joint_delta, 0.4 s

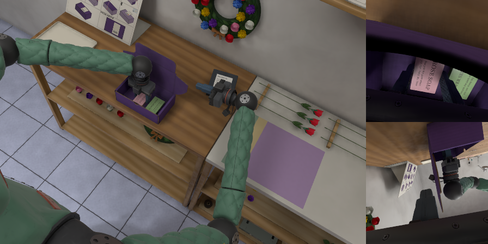R joints 34 27 -23 85 105 -75 112, 859 -137 966, 5 97 -24, -100 5 0, 0. L joints 66 34 -86 95 69 -83 60, 773 89 819, 0 -1 -100, -4 -100 1, 50. Torso joints 745. Base. Camera 83 -366 1987, 49 17 -85, 47 -88 10

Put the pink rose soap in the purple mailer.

R500500500500500500500504 L500500500500500500500515
